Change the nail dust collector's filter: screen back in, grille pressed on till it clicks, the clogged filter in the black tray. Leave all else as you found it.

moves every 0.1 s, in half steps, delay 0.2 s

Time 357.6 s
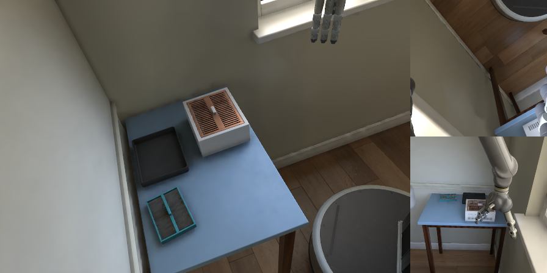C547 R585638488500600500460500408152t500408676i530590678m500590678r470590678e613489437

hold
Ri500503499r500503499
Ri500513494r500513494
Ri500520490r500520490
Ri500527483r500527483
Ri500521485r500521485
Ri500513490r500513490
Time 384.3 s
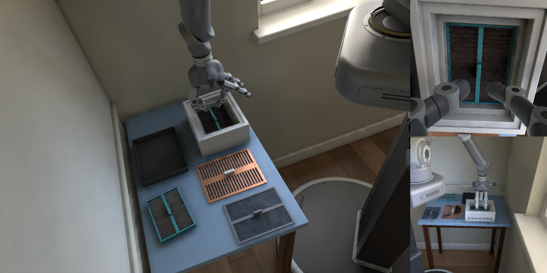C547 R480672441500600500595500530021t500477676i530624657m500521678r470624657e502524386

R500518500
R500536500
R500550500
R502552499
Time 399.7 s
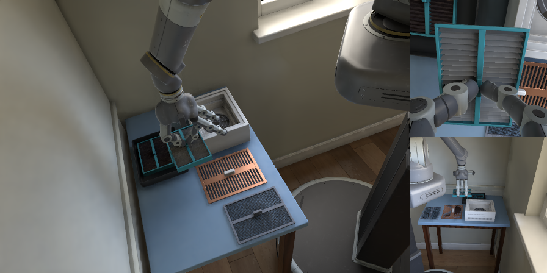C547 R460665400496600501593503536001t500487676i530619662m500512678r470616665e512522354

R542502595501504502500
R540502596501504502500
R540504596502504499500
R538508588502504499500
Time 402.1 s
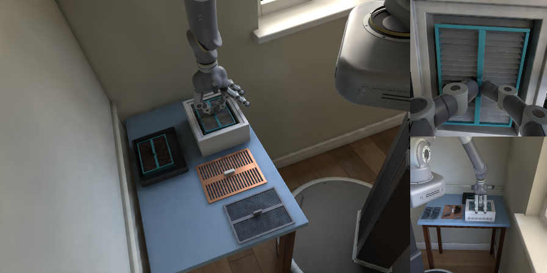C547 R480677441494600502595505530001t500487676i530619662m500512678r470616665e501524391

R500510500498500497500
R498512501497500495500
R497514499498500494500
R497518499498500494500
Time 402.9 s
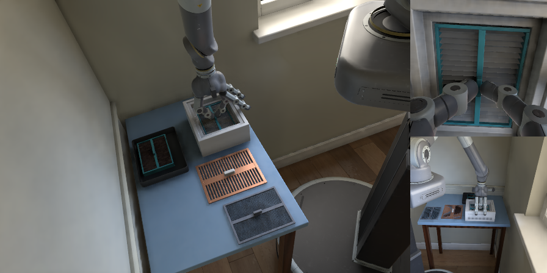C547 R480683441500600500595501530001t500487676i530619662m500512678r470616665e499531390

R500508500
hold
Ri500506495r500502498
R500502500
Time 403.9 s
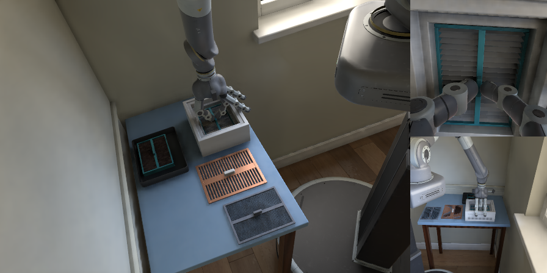C547 R480685441499600500595501530002t500486676i530624657m500512678r470616665e498533391

Rt500496500m500504500
Rt500490500i500501499m500509500r500505496
R500500500t500488500m500510500r500507495
Rt500489500i500502498m500509500r500507495
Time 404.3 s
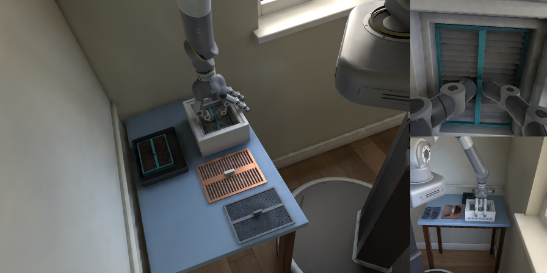C547 R479685441499600500595501530008t500484675i530623659m500515678r470616664e498533391

Rt500495500m500506500r500504496
Rt500500501i500503497
Rt500503501r500502498
R500494500m500500501
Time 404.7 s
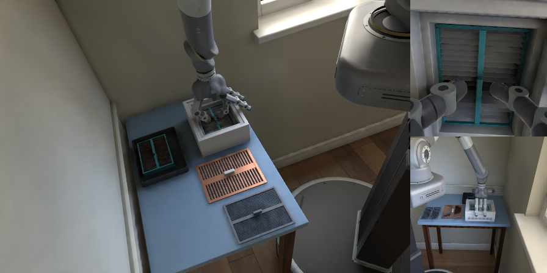C547 R479685441499600500595501530028t500473675i530622659m500525678r470623658e498533391

R503476501t500502500m500497501
R500456500i500503497m500496500
R500440500t500504498i500502498m500494498r500499501
R502436496t500500499i500504496m500498500r500501500
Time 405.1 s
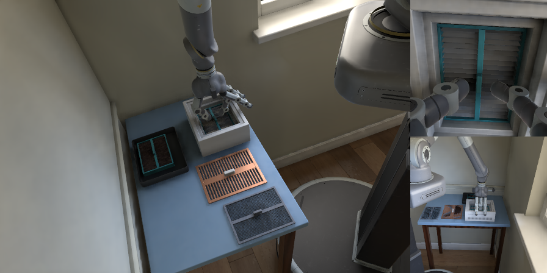C547 R480682441499600500595501530025t500476676i530622660m500525678r470624657e499531391

R507452478499490498500
R513472455499478498500t500499501
R520486433502468499500t500499501i500503497
R527492414502460499500
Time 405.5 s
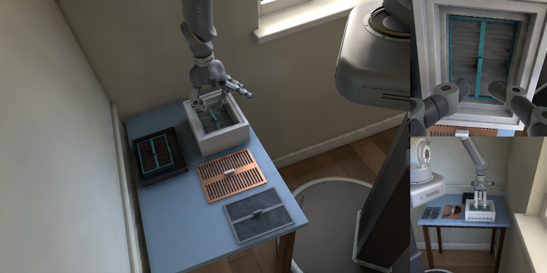C547 R481670438499600499594501535022t500477675i530621660m500522678r470624658e503521387

R530494405500456500500r500502498
R531496402500454500500
R531498399499454498500i500503497e527472458
R533498398499454498500
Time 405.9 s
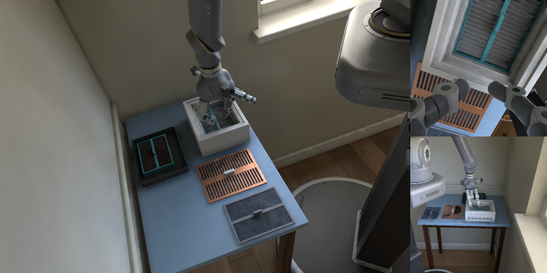C547 R486668419499600500578501563023t500476676i530620661m500522678r470623659e509512380

R531498399500456500500r500503497
R531500399500456500500i500503497
R532504401499454498500
R531506399499454498500i500503497
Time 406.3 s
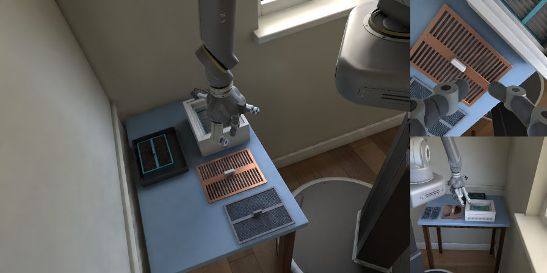C547 R493668396499600500551500586023t500476676i530619662m500522678r470623659e515506372

R531510399500454500500i500503497
R531516402500454500500i500503497
R530524405499454498500
R528534406499456498500i500505496
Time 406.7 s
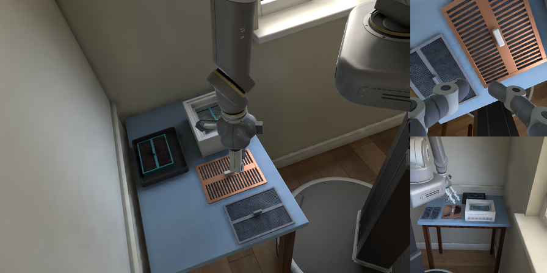C547 R500669374499600500517500598023t500476676i530616664m500522678r470622659e520504364

R523546419500458500500i500506495
R519556439500462500500
R511552463498470501500i500505496
R503544483498478501500i500505496
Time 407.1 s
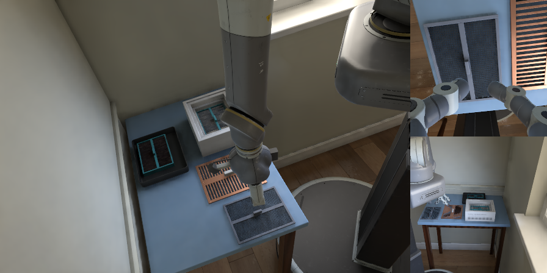C547 R506679354500600501483499599023t500476676i530618663m500522678r470622659e520510354

R499524496i500505496
R500506500497498499500i500503497
hold
R498498501500500500500
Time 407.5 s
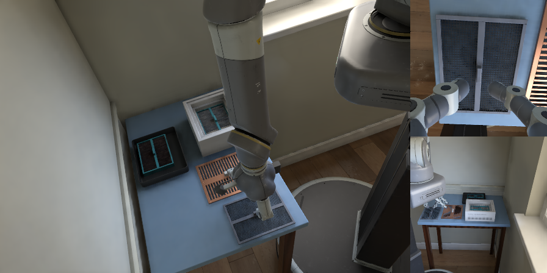C547 R507686351500600501470499595023t500476676i530623659m500522678r470622659e512519357

R500500500i500501499
hold
R501502502
R499514503
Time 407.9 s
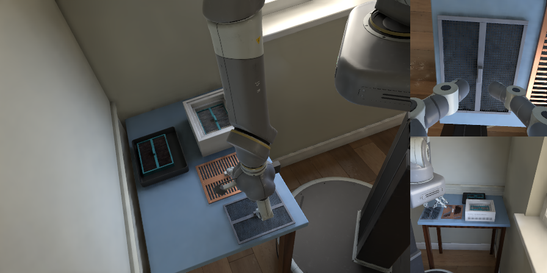C547 R507686351500600500469500595023t500476676i530624657m500522678r470622659e512519358

R500528500
R500536500
R498536501
R500528500
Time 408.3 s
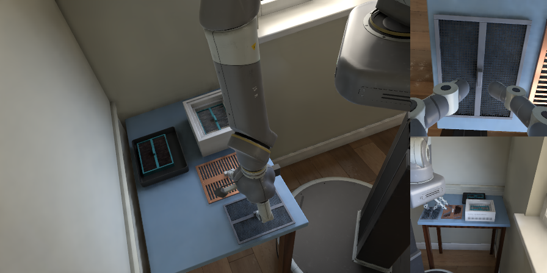C547 R507691351500600500469500595023t500476676i530624657m500522678r470622659e509522360

R501518502
R500510500
hold
R500502500
